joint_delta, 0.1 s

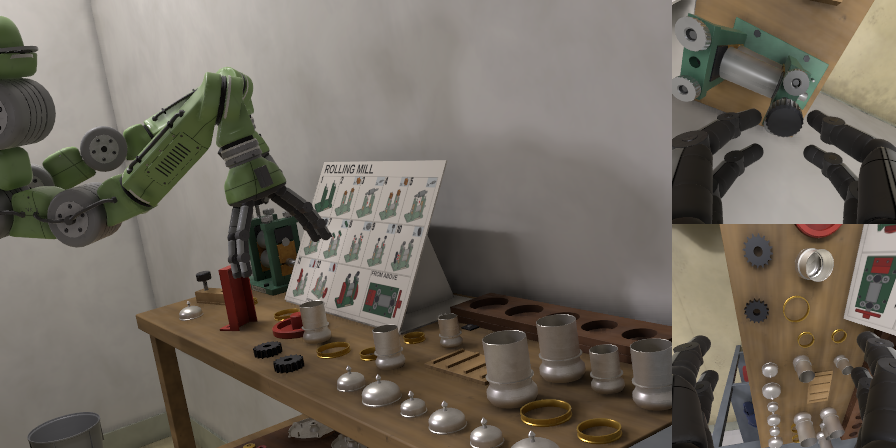R joints 45 -24 92 57 120 148 74, 380 -500 184, 14 -15 -98, 99 1 14, 126, tips 18 -74 147, 18 74 147, -18 74 147, -18 -74 147. L joints -14 27 68 16 48 -136 -3, 628 77 202, 9 4 -99, -39 92 0, 40, tips 18 28 147, 18 -28 147, -18 -28 147, -18 27 146. Torso joints 704. Base. Camera -193 -1706 430, 48 86 -16, 84 -51 -17

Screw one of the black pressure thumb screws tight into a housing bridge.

Ri500500500m500500500r500500500 L497513491493506465806499t500500500i500500500m500500500r500500500
